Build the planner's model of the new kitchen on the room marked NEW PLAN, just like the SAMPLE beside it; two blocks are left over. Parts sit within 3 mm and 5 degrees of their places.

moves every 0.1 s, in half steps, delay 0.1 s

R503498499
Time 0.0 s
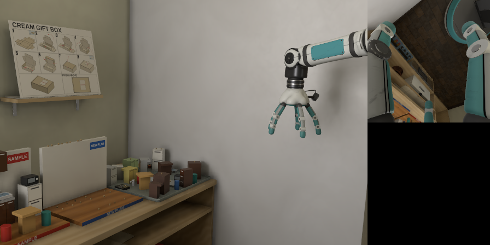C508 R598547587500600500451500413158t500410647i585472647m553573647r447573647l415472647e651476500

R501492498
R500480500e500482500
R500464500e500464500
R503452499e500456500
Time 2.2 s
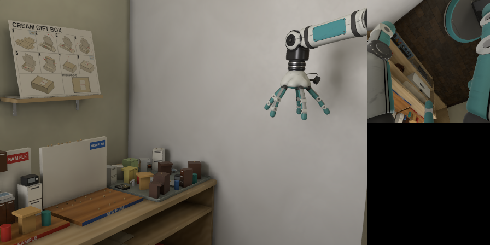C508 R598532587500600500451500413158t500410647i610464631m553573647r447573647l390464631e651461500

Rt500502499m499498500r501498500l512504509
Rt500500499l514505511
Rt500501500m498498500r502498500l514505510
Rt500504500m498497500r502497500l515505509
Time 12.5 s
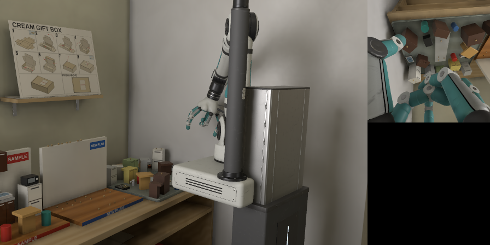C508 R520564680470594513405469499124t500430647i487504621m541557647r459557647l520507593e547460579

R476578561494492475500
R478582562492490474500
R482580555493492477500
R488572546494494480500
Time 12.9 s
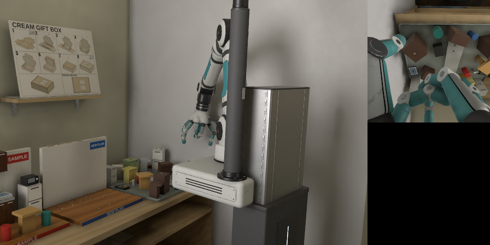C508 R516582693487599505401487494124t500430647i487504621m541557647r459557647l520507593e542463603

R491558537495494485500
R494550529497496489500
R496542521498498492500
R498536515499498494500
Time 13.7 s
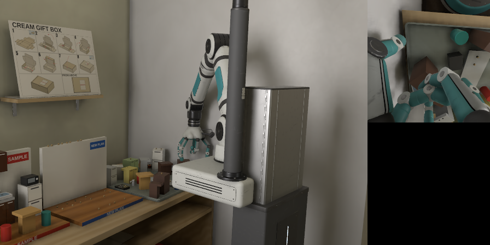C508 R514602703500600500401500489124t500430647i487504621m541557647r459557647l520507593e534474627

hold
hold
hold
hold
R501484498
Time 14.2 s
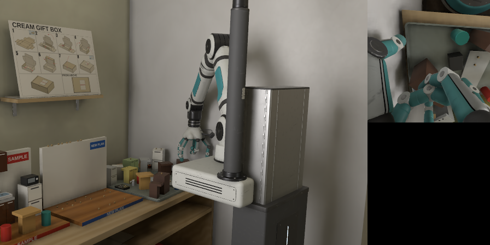C508 R514602703500600500401500490124t500430647i487504621m541557647r459557647l520507593e534474627

R500470500
R493462503
R486466508
R469480516
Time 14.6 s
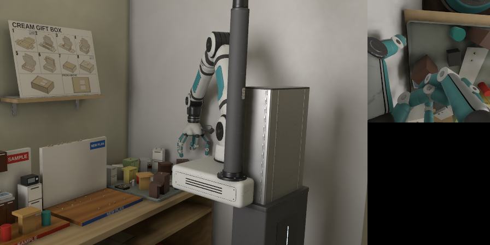C508 R512596704499600500401499490124t500430647i487504621m541557647r459557647l520507593e535472625

R455494524500498500500
R453504527
R456508525500498500500
R467516519500498500500
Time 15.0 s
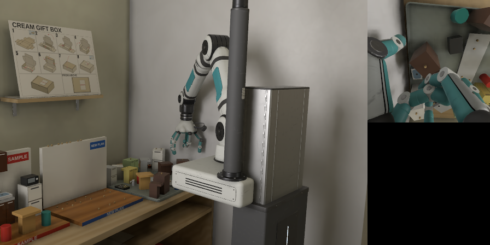C508 R502595710500600500401500488124t500430647i487504621m541557647r459557647l520507593e530476629

R480524513
R491528506
R496524502
R500514500
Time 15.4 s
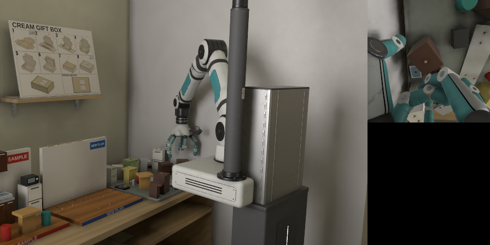C508 R499600712500600500401500488124t500430647i487504621m541557647r459557647l520507593e528479633

R501502498
hold
hold
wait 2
Rt500513500m490486500r510486500
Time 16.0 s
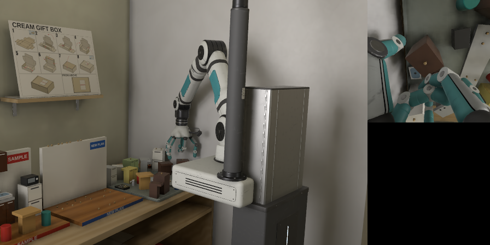C508 R499602712500600500401500488124t500430647i487504621m541557647r459557647l520507593e527480634

hold
Rm490486500r510486500
Rm492489500r508489500
Rm493490500r507490500
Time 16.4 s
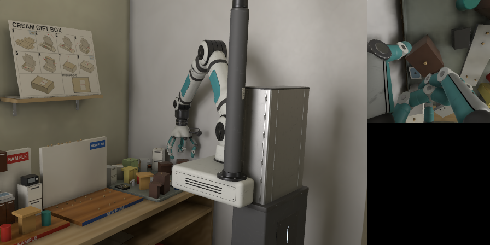C508 R499602712500600500401500488091t500443647i487504621m530542647r470542647l520507593e527480634

Rm493490499r507490499
hold
hold
hold
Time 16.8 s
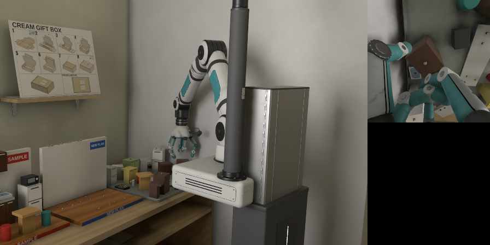C508 R499602712500600500401500488076t500443647i487504621m524533646r476533646l520507593e527480634

hold
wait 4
R501512498
R503526499502498501500
R503530499
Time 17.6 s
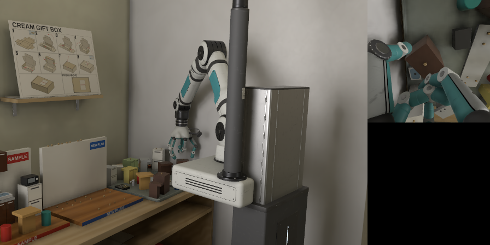C508 R499604712500600500401500487075t500443647i487504621m523532646r477532646l520507593e527481635

R501526498
R501520498
R501514498
R501508498
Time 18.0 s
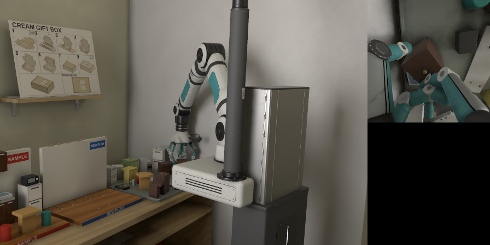C508 R499609712500600500401500487075t500443647i487504621m523532646r477532646l520507593e526482636

hold
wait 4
R502498497
hold
hold
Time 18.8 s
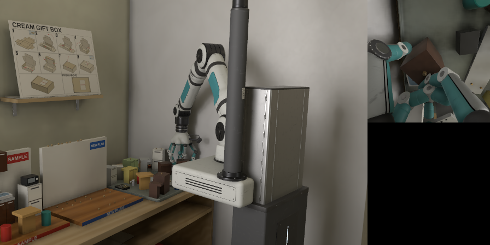C508 R499610712500600500401500487075t500443647i487504621m523532646r477532646l520507593e526483637

hold
Rt500512500m496494501r504494501
hold
Rm495494501r505494501
Rt500505500m495493500r505493500
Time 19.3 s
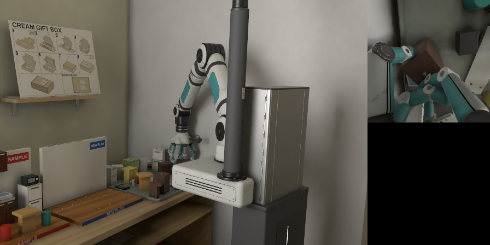C508 R499610712500600500401500487060t500453647i487504621m520527647r480527647l520507593e526483637

Rt500506499m495494499
Rt500509498m494491498r506491498
Rt500512497m493489496r507489496
Rt500515496m493488496r508488495
Rt500518495m493487494r508487494
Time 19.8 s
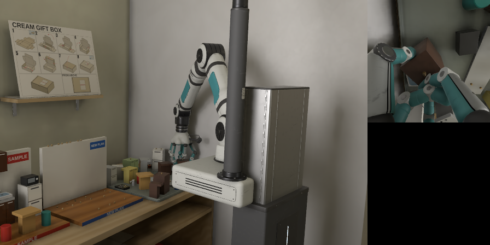C508 R499610712500600500401500487054t500453647i487504621m516524648r484524648l520507593e526483637

Rt500520494m493486494
Rt500522493m494486494r506487494
hold
R501494498
R501482498
R499466497
R497458486500504500500
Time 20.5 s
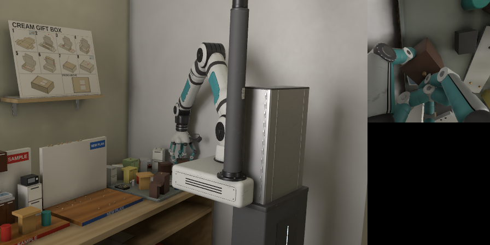C508 R499608712500600500401500487053t500453647i487504621m516524648r484524648l520507593e527482636

R495456471500508500500
R489456453500514500500
R481454439500518500500
R474452425502526501500
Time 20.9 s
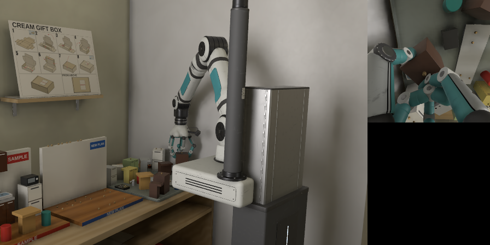C508 R497599704499600501400499495053t500453647i487504621m516524648r484524648l520507593e528476629

R465450412502532501500
R452454399501538503500
R442462393499544502500
R433470392499550502500
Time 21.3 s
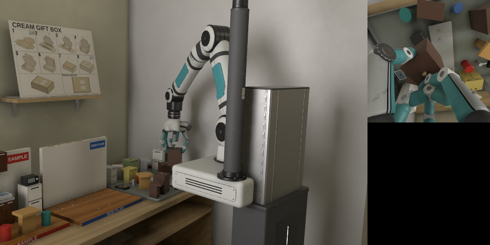C508 R486588682499600502403498525053t500453647i487504621m516524648r484524648l520507593e530466609

R427476394500552504500
R426480395500554504500
R426480395499556506500
R423484396499558506500
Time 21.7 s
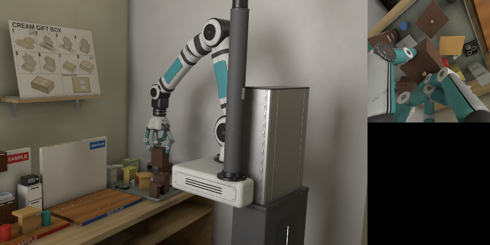C508 R472584662498600504418496557053t500453647i487504621m516524648r484524648l520507593e530464600

R420490398499560506500
R417498399497560505500
R415504402497560505500
R413510406497560508500
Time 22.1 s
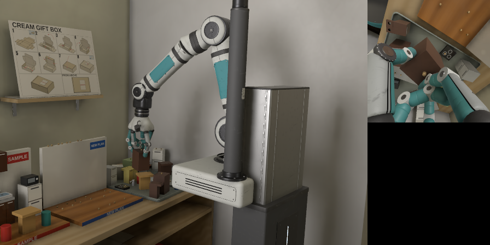C508 R451583637496600505456494590053t500453647i487504621m516524648r484524648l520507593e527463592

R409516408497558508500
R409520408496558507500
R408522410496556507500
R407522411497554508500
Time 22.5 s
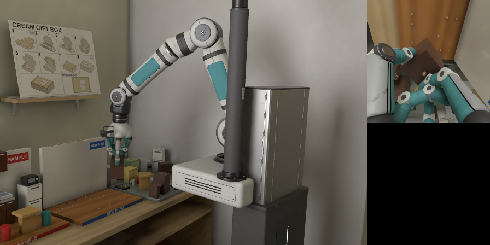C508 R431588617494600506498494600053t500453647i487504621m516524648r484524648l520507593e515466590

R407522411497552508500
R410522414496548507500
R415520417496542507500
R423518426499534506500
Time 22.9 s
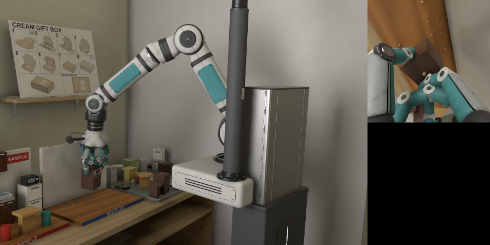C508 R411593598493599507534496594053t500453647i487504621m516524648r484524648l520507593e501473586

R434518440499528506500
R444516454498522503500
R452514463498518503500
R458518476498514503500
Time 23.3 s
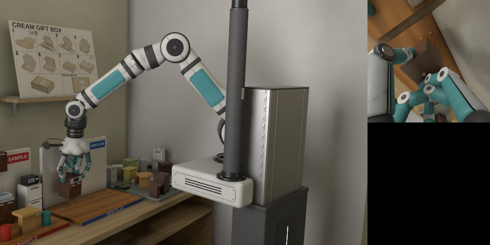C508 R399596588492599508549497587053t500453647i487504621m516524648r484524648l520507593e492479583

R468520487498510503500
R482522496499506502500
R494522499
R500514500
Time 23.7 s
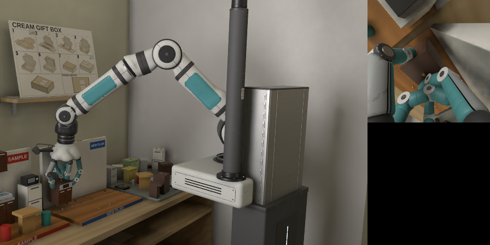C508 R393602586492599508555498583053t500453647i487504621m516524648r484524648l520507593e486484581

hold
hold
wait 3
R503496502
hold
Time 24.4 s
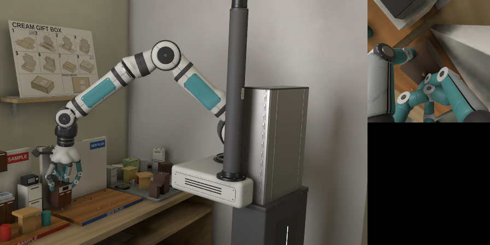C508 R393603586491599508555498584053t500453647i487504621m516524648r484524648l520507593e485485581

R503496502
hold
hold
R503502499501502503500
R504506500
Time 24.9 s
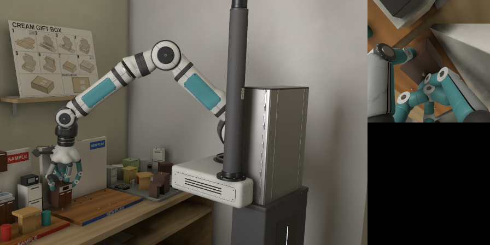C508 R393603586491599508555498583053t500453647i487504621m516524648r484524648l520507593e485485581

R504506500
R502506501
R502506501
R503506499
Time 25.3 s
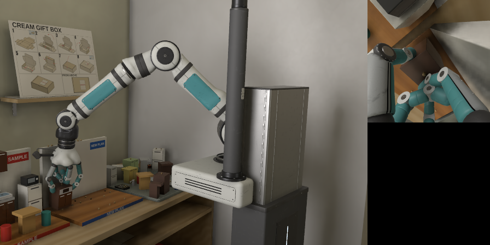C508 R393605586491599508556499583053t500453647i487504621m516524648r484524648l520507593e484486581

R503506499
R503506499
hold
hold
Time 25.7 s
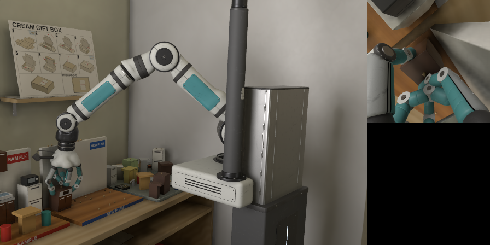C508 R393607586490599508556499583053t500454647i487504621m516524648r484524648l520507593e483487581

Rt500490500m505506500r495506500
Rt500482499
Rt500478499m504506499r496506499
Rt500489499m504506500r496506500
Rt500503500m501502499r498502499
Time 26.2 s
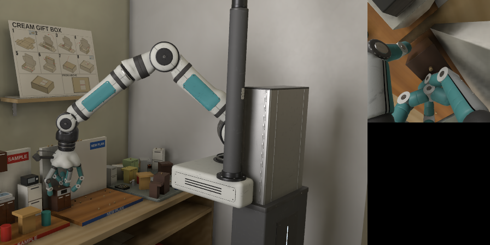C508 R393607586490599508556499583072t500438646i487504621m520528648r481529648l520507593e483487581

Rt500510501m501500500r499500500
hold
Rm500499500r500499500
Rt500502500
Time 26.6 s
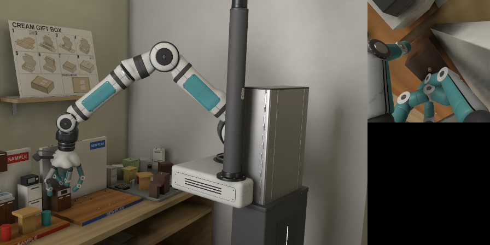C508 R393607586490599508556499583071t500443647i487504621m522530647r479530647l520507593e483487581

hold
hold
R503484499m500500499
R504468500
R516462505502494501500
